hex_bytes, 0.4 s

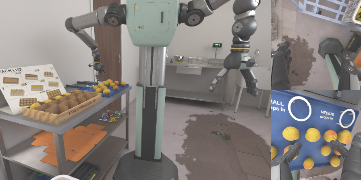R -345 300 1502, 4 97 25, 13 -25 96, 74, tips 0 -47 145, 23 98 133, 0 45 146, -23 103 129. L 393 162 606, 0 100 0, -98 0 18, 126, tips 0 76 145, 23 -74 147, 0 -74 147, -23 -74 147. Base. Camera 421, 1 27 96, 100 -2 0

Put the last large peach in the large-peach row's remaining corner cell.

697C7392880B8CE4DB6848008008008008008008008008008008008007FD7FC800800800800000800800800800800800800800800800800800800800800
